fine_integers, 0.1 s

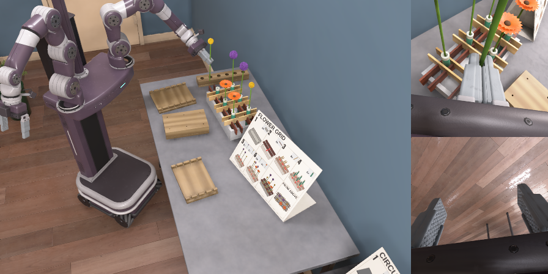R 102 -498 395, 5 -35 -94, 99 14 0, 94. L 456 425 286, 86 -12 -50, -13 -99 1, 5. Base. Camera 1264 -1018 1442, -35 60 -72, 87 50 0
10233,-49767,39467,18722,21504,-3432,9400,45635,42504,28630,26537,-1635,15217,454,0,0,0

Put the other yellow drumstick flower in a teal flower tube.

10227,-49749,39476,18725,21511,-3442,9400,46844,42412,28387,26666,-1577,15208,591,-21,11,-4
